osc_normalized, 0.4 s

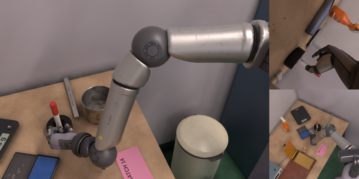R 514 -472 829, -25 -92 -30, 97 -26 0, 20, tips 12 17 105, 13 62 105, 6 36 63, -8 34 55. Camera 615 81 1525, -39 -58 -72, -83 55 0

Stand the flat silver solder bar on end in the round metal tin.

[-0.066, 0.002, 0.121, 0.056, -0.018, 0.001, 0.51, 0.000, 0.000, 0.000, 0.000, 0.000, 0.000, 0.000, 0.000, 0.000, 0.000, 0.000, 0.000]
